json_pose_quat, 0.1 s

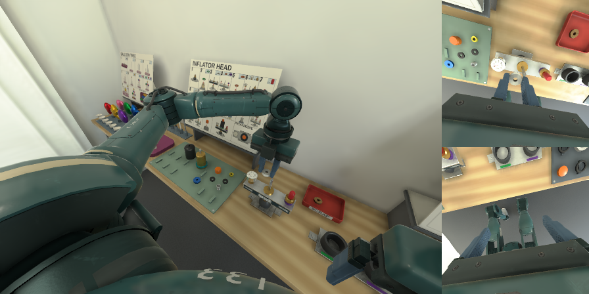R 243 -99 216, 0 0 -100, 0 -100 0, 110. L 434 135 161, 0 0 -100, 0 -100 0, 26. Base. Camera 98 53 485, 63 49 -60, 61 -79 0
{"right": {"position": [0.243, -0.099, 0.216], "rotation": [0.000, 1.000, 0.000, 0.000], "gripper": 0.110}, "left": {"position": [0.434, 0.135, 0.161], "rotation": [0.002, 1.000, -0.002, 0.000], "gripper": 0.026}, "base": [0.000, 0.000, 0.000]}

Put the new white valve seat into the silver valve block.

{"right": {"position": [0.243, -0.099, 0.215]}, "left": {"position": [0.437, 0.116, 0.153], "rotation": [0.004, 1.000, -0.002, 0.001], "gripper": 0.014}}
